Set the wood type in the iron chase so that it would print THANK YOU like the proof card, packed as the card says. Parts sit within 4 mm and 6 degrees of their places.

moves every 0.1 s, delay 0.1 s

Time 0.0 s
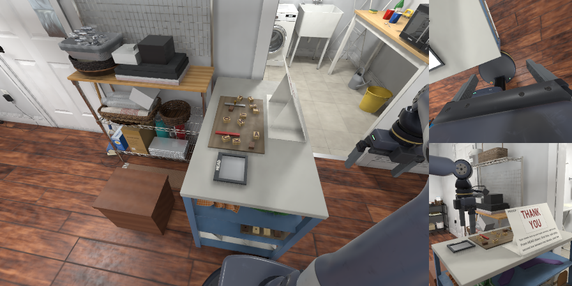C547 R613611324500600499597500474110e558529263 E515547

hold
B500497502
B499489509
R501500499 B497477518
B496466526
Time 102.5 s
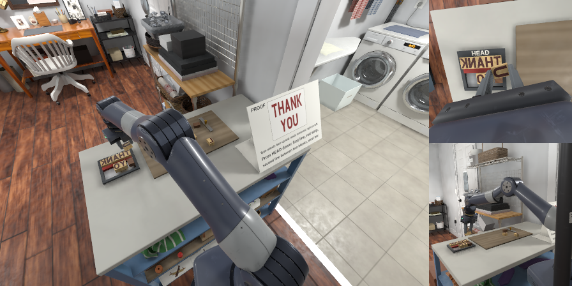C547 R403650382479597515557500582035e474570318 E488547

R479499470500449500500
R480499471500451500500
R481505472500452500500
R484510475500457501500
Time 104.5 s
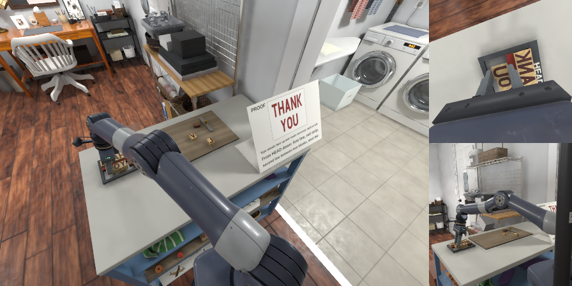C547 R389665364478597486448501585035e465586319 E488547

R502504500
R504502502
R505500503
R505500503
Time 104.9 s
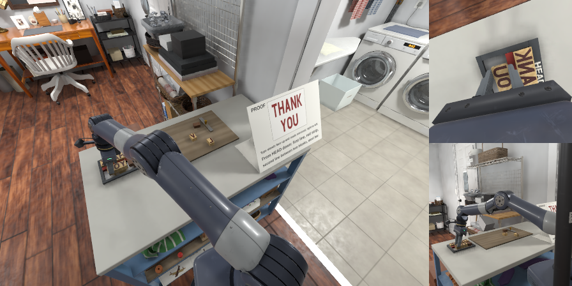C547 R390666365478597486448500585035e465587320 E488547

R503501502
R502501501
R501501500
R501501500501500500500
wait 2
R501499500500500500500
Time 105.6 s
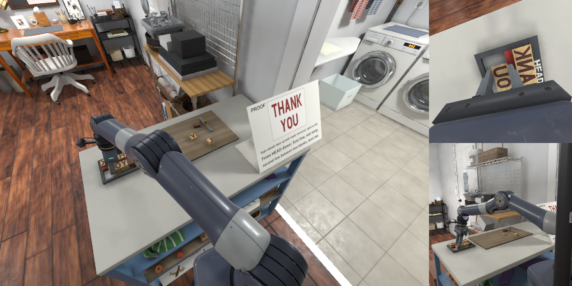C547 R390667365478597486448501585035e465587320 E488547

hold
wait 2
R501499499
hold
hold
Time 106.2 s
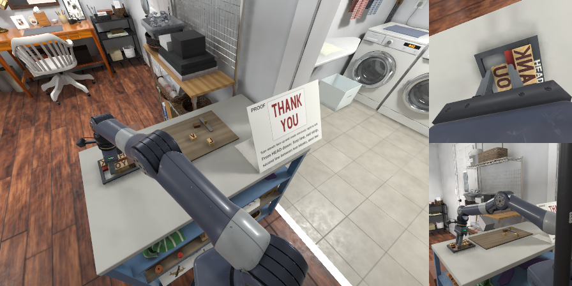C547 R390667365479597486448501585035e466587320 E488547

hold
R501499500500500500510
R501500500500500500509
R501501500
R501500500501500501500
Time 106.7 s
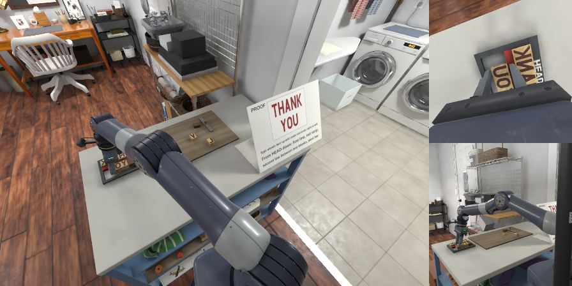C547 R390667365479597486448501585044e465587320 E488547

hold
R502498499
R502496499
R502483499
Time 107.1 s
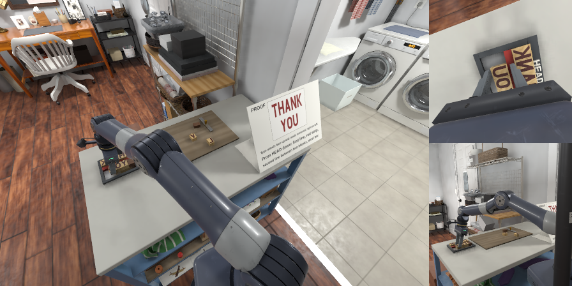C547 R391667365478597487448500585044e466586320 E488547

R505469502500502500500
R518464513500510500500
R532471525499519500500
R543481535499525500500
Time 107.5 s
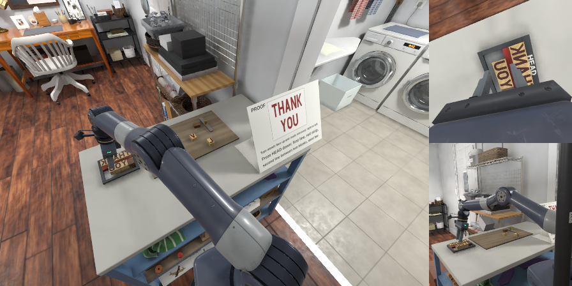C547 R396655370477597489457500590044e472576321 E488547

R547493540500528500500
R550498542500529500500
R552499542500529500500
R551499541500529500500
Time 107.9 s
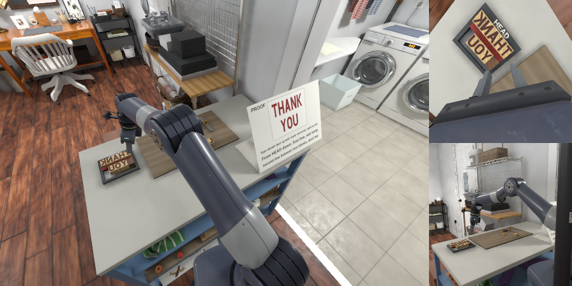C547 R416652387474597499498501600044e484568325 E488547

R551499542500529500500
R550499541501529500500
R551499542501529500500
R552499542500529500500
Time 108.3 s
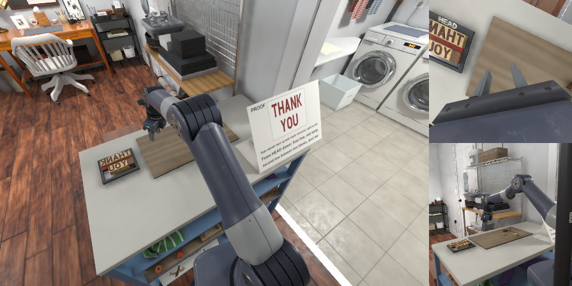C547 R438652405476596511541500591044e494566331 E488547

R553499542500529500500
R553499541500530500500
R551499541500529500500
R548502538500527499500
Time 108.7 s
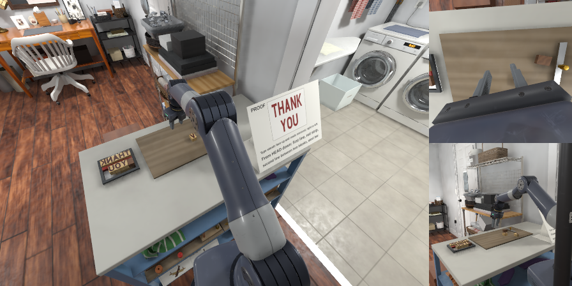C547 R461652424483597520577501564044e502571338 E488547

R542506533501524499500
R531512524501517500500
R520516514501510500500
R509511506500505500500
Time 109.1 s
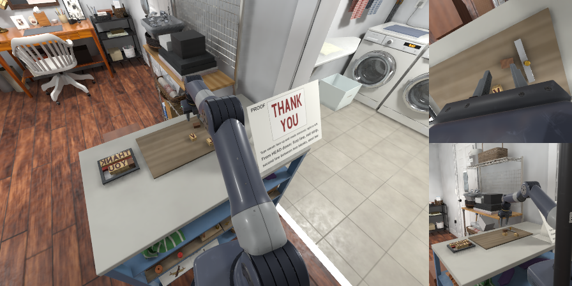C547 R477656436490597524593500538044e507578344 E488547

hold
hold
hold
hold
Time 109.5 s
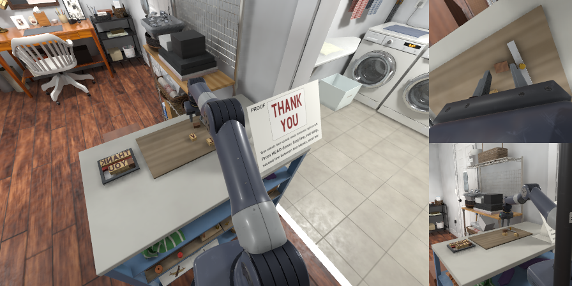C547 R478658437491597524594500535044e507579344 E488547

hold
R500499499
hold
R500499499
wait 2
R501509500
R501517501501500500500
R501520501
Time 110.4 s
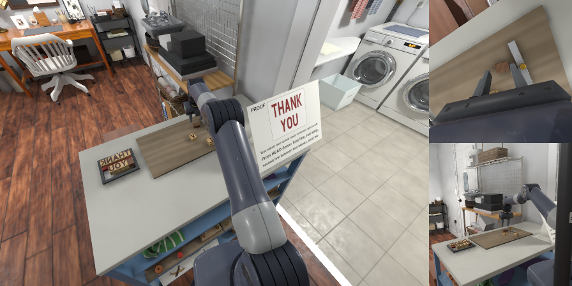C547 R478661437491597524594500535044e506581345 E488547

R501515500
R501510499
hold
hold
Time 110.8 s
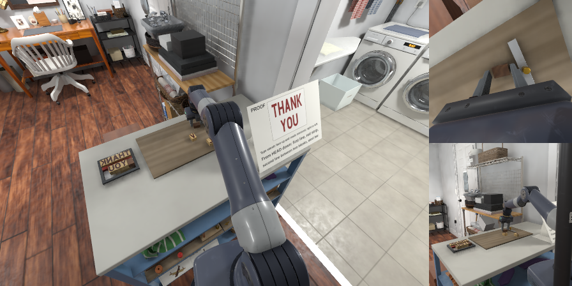C547 R478667438491596525594500535044e506583346 E488547

hold
R501499499500500500460
R501499499500500500460
R501499499500500500460
R501499499500500500464
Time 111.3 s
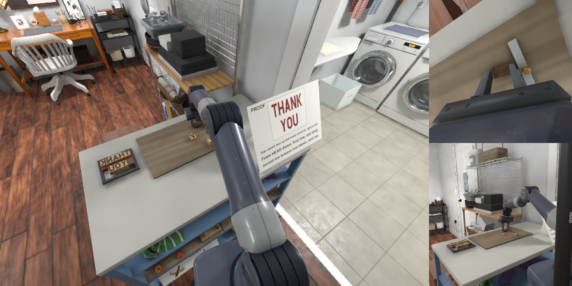C547 R478667438491596525594500535036e506583346 E488547

hold
hold
R500493499
R500482499
R498468497500499500500
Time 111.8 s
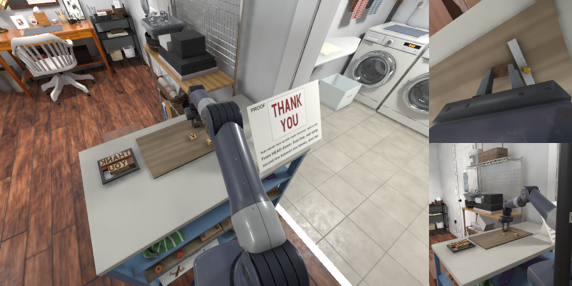C547 R478665437491596525594500535035e506581345 E488547

R495458494500497500500
R482459484500490500500
R464472470500481500500
R451486459500474500500
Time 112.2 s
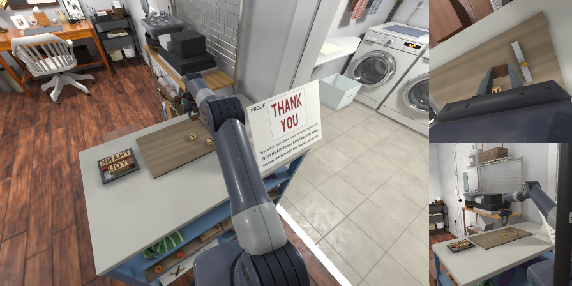C547 R472649433488596524589500545035e504572339 E488547

R447494455500471500500
R448498456500471500500
R446499455500470500500
R447499455500471500500
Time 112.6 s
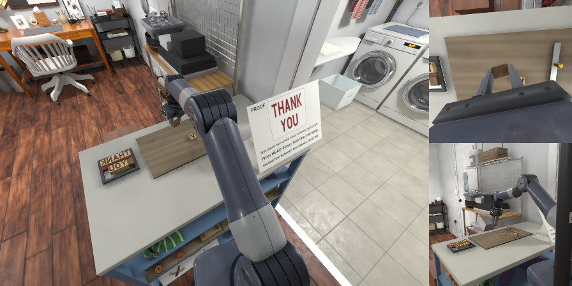C547 R448647414480596517562499579035e496565331 E488547

R448499454499471501500
R449499455499471501500
R447500454500471500500
R448499454500471500500
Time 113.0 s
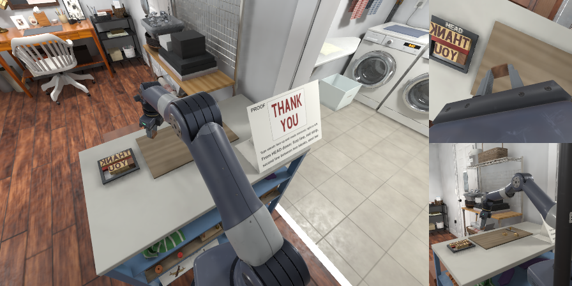C547 R425647395474596506522500598035e486565325 E488547

R449498454500471500500
R450499455500471500500
R448499454500471501500
R452505457500473501500
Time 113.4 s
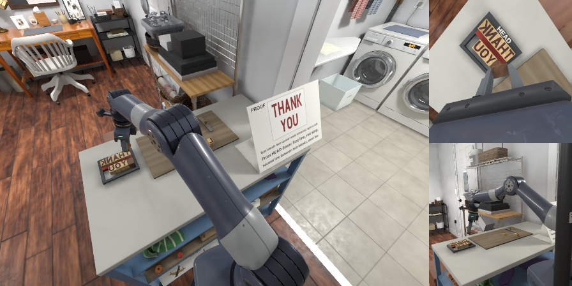C547 R402647376475597495478500598035e474572320 E488547

R458515462500476500500
R470524473500482500500
R483529485500490501500
R495521495500497501500
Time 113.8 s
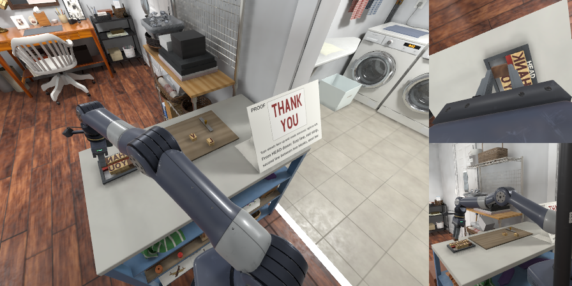C547 R385655362478597487449500586035e464585318 E488547

R500509498
hold
hold
hold
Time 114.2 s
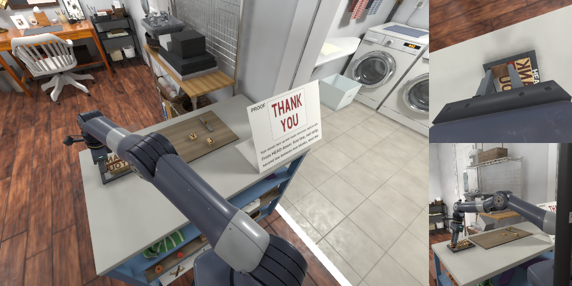C547 R385660361478597487448500585035e464586318 E488547

hold
R502499499
hold
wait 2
R501500500
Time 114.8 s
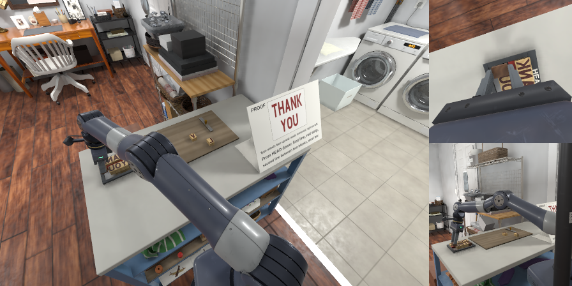C547 R385660361478597487448500585035e464586318 E488547

R501502500
R501504500500499500500
R501504500
R501504499
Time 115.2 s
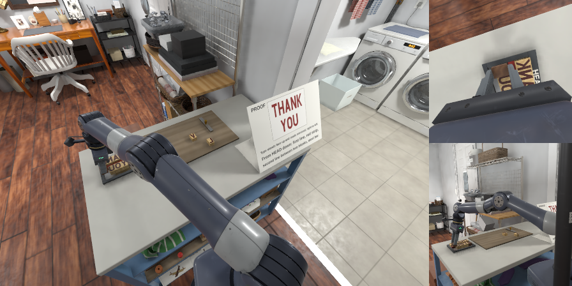C547 R385662362478597486447500585035e463588318 E488547

R501504499
R502504499
R502502500
R502501500
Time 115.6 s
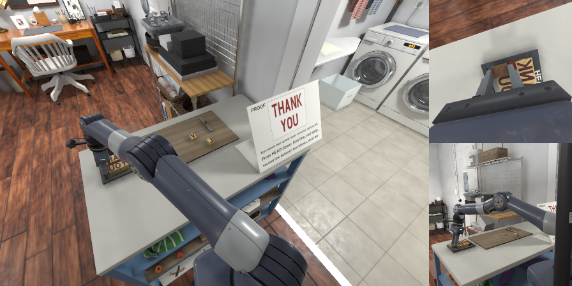C547 R385664361478597486447500585035e463588318 E488547

R501503500
R501505500
R501504500
R501502500
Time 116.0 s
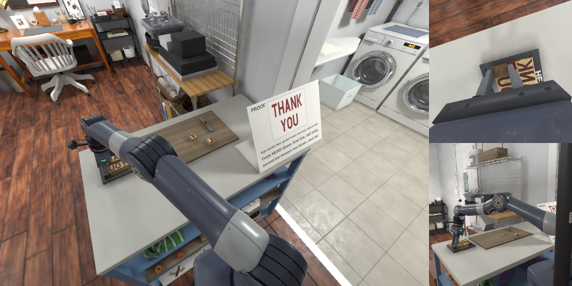C547 R385666362478597486447500585035e463589318 E488547

R500502500
R500502500
R501501500
hold
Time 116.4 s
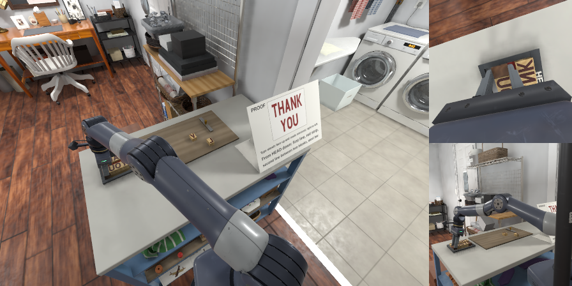C547 R385667362478597486447500585035e463590319 E488547

hold
hold
R501499500500500500510
hold
hold
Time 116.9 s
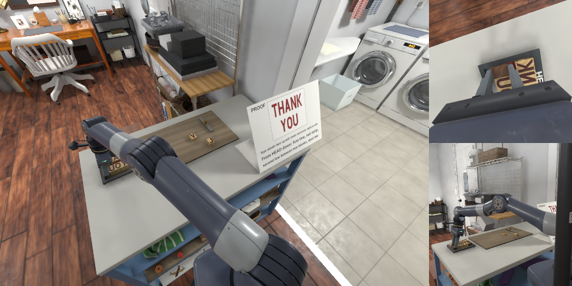C547 R385667362478597486447500585044e463591319 E488547

hold
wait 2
R501491499
R502476499
R511466506501500499500
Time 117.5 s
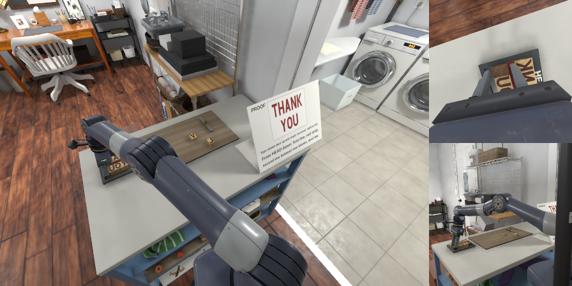C547 R385662362478597486447500585045e463588318 E488547

R527467518503500496500
R541475529505500493500
R550487535506500491500
R553497538506500490500
